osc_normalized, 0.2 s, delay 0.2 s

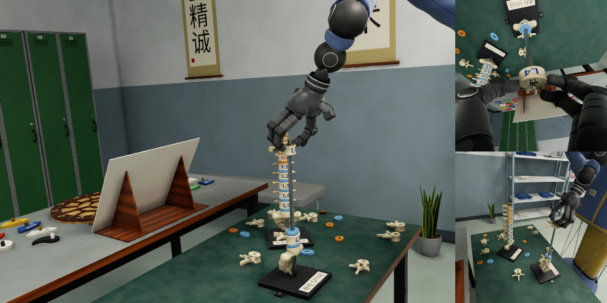R 630 145 395, 50 2 -87, 19 97 13, 39, tips 0 -31 159, 15 35 160, -15 27 158. Base. Camera 55 1116 596, 62 -77 -18, -79 -61 -7

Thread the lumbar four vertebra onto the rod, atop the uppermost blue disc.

[0.000, 0.006, -0.226, 0.000, 0.000, 0.000, 0.68, 0.000, 0.000, 0.000, 0.000, 0.000, 0.000, 0.000, 0.000, 0.000, 0.000, 0.000, 0.000]
